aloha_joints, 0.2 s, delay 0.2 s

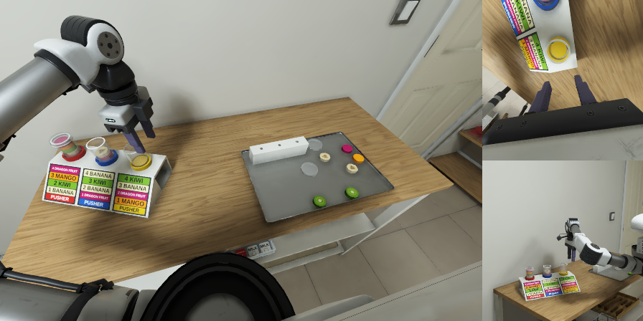R joints -74 105 70 110 69 103 73, 651 122 176, 1 1 -100, 92 -40 1, 46. Torso joints 568. Base. Head -15 49. Camera 245 -20 506, 63 -17 -75, -26 -97 0
[-1.298, 1.839, 1.215, 1.918, 1.203, 1.796, 1.274, 0.42, 0.568, 0.000, 0.000, 0.000, -0.265, 0.853]

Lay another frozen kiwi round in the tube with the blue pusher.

[-1.205, 1.838, 1.181, 2.123, 1.142, 1.748, 1.190, 0.42, 0.568, 0.000, 0.000, 0.000, -0.265, 0.853]
